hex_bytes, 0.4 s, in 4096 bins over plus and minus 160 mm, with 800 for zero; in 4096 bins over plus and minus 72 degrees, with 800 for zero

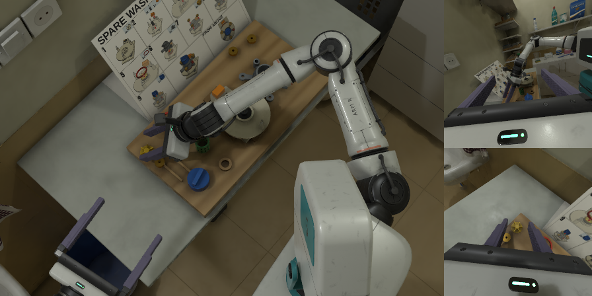R -221 1407 546, -62 78 7, 11 0 99, 57. L -215 1165 287, 52 7 85, 84 9 -53, 128. Camera 1493, -2 93 36, 100 2 0

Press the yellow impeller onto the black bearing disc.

76A80295884B7FD79F8EB800800800800800800000
